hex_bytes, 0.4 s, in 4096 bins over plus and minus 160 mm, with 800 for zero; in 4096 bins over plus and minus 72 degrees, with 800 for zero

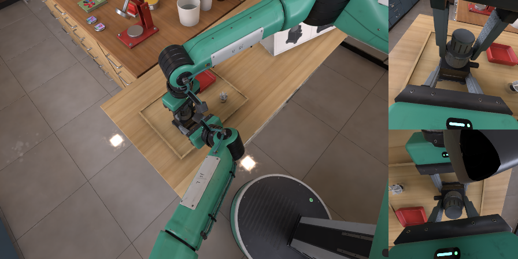R -49 521 293, 0 100 0, -66 0 -75, 49. L -33 575 275, -55 58 60, 74 -1 67, 62. Base. Camera 615, -3 92 39, 100 3 0

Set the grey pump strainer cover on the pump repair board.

80180A8017F28027E5B118008008008008008008E4800800800
